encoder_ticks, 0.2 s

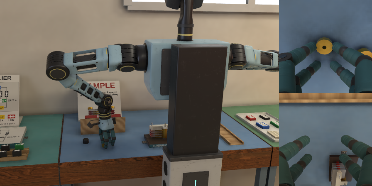R joints 61 76 -78 133 -103 79 56, 344 -240 158, 0 9 -100, -100 -1 0, 50, tips 18 -33 131, 19 33 131, -19 33 131, -19 -33 131. L joints 55 86 -108 130 -130 50 72, 248 297 18, 2 -9 -100, 97 25 0, 22, tips 19 17 132, 19 -21 132, -19 -16 131, -19 16 131. Torso joints 757. Base. Camera -1187 434 666, 95 -19 -26, -19 -98 2
2740,2914,1164,3557,871,2942,2685,50,18,-33,131,19,33,131,-19,33,131,-19,-33,131,2676,3027,817,3532,567,2613,2870,22,19,17,132,19,-21,132,-19,-16,131,-19,16,131,757,0,0,2048

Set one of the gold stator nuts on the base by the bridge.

2740,2915,1164,3558,871,2942,2685,50,18,-33,131,19,33,131,-19,33,131,-19,-33,131,2679,3034,821,3541,572,2619,2869,5,19,-1,122,19,9,117,-19,8,117,-19,-8,118,757,0,0,2048
